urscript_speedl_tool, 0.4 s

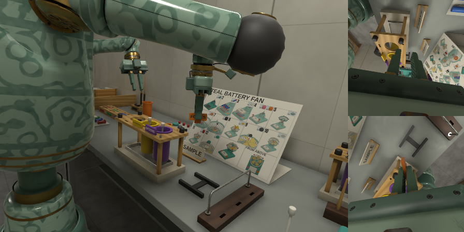R 87 168 648, 1 100 0, 4 0 -100, 5. L -148 140 941, 27 86 -43, 85 0 53, 23. Base. Camera 395, 2 26 96, 100 -7 0

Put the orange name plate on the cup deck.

speedl(in_tool([-0.195, -0.105, -0.058, 0.00, 0.00, 0.50]), a=5) # right
rq_move(255) # right
speedl(in_tool([0.000, 0.000, 0.000, 0.00, 0.00, 0.00]), a=5) # left
rq_move(203) # left
set_base([0.000, 0.000, 0.000])
